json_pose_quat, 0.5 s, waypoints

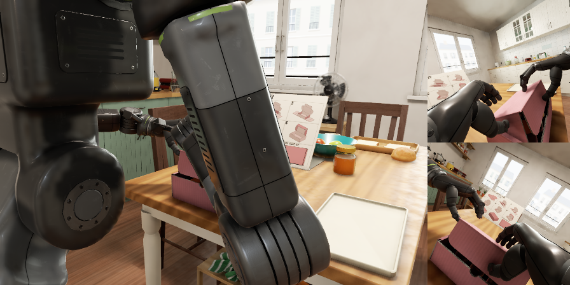R 394 6 122, 43 24 -87, 87 15 47, 47, tips 15 15 124, 21 77 125, 4 78 125, -13 78 122, -28 80 109. L 444 131 130, 3 -71 -70, -65 52 -56, 45, tips 15 -17 125, 21 -77 125, 4 -77 125, -12 -78 122, -27 -79 109. Base. Camera -218 -454 353, 78 59 -22, 61 -79 1
{"right": {"position": [0.394, 0.006, 0.122], "rotation": [0.096, 0.607, 0.753, 0.237], "gripper": 0.047, "thumb": [0.015, 0.015, 0.124], "index": [0.021, 0.077, 0.125], "middle": [0.004, 0.078, 0.125], "ring": [-0.013, 0.078, 0.122], "little": [-0.028, 0.080, 0.109]}, "left": {"position": [0.444, 0.131, 0.130], "rotation": [0.119, 0.323, -0.865, 0.366], "gripper": 0.045, "thumb": [0.015, -0.017, 0.125], "index": [0.021, -0.077, 0.125], "middle": [0.004, -0.077, 0.125], "ring": [-0.012, -0.078, 0.122], "little": [-0.027, -0.079, 0.109]}, "base": [0.000, 0.000, 0.000]}

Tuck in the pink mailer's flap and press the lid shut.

{"right": {"position": [0.388, 0.006, 0.103], "rotation": [0.162, 0.583, 0.743, 0.287], "gripper": 0.045, "thumb": [0.012, 0.018, 0.124], "index": [0.021, 0.078, 0.125], "middle": [0.004, 0.077, 0.125]}, "left": {"rotation": [0.119, 0.323, -0.865, 0.365], "gripper": 0.044, "thumb": [0.015, -0.017, 0.124], "middle": [0.004, -0.076, 0.125], "little": [-0.027, -0.080, 0.109]}}
